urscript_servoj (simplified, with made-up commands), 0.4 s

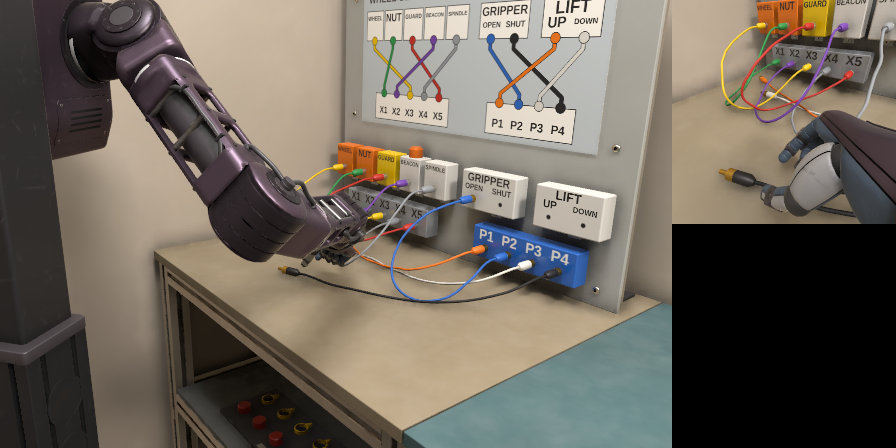R joints -42 42 24 110 85 -34 8, 326 -325 44, 22 63 -74, 94 -33 0, 16, tips 13 19 104, 12 60 105, 5 37 62, -8 34 56, -18 33 50. Torso joints 760. Base. Camera -652 -627 408, 93 25 -28, 26 -97 1
servoj([-0.7255, 0.7340, 0.4144, 1.9231, 1.4891, -0.5959, 0.1374])
rq_move(203)
set_thumb([0.013, 0.019, 0.104])
set_index([0.012, 0.060, 0.105])
set_middle([0.005, 0.037, 0.062])
set_ring([-0.008, 0.034, 0.056])
set_little([-0.018, 0.033, 0.050])
set_torso([0.760])
set_base([0.000, 0.000, 0.0000])

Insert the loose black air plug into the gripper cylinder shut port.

servoj([-0.6298, 0.6927, 0.2769, 1.9250, 1.3008, -0.5632, 0.2598])
rq_move(202)
set_index([0.012, 0.059, 0.105])
